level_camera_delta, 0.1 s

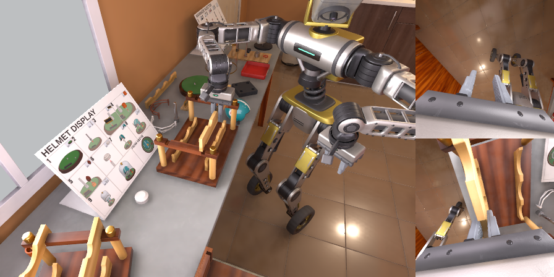R 35 588 771, 0 100 0, -95 0 32, 12. L 384 585 527, 21 97 14, -56 0 83, 38. Base. Camera 785, 0 67 74, 100 0 0

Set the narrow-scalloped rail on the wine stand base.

R500503501500500500488 L500500500 B500500500
